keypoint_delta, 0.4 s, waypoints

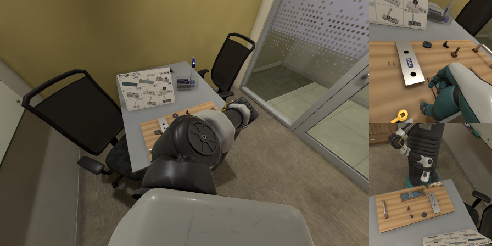R -82 705 434, -30 95 10, 31 0 95, 20, tips 15 22 124, 15 71 126, 6 43 74, -10 40 66, -21 39 59. Base. Head -83 51. Camera 796, 0 78 63, 100 0 0

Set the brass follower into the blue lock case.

R493515489482489483460489478t500500500i500500500m500500500r500500500l500500499 B500500500
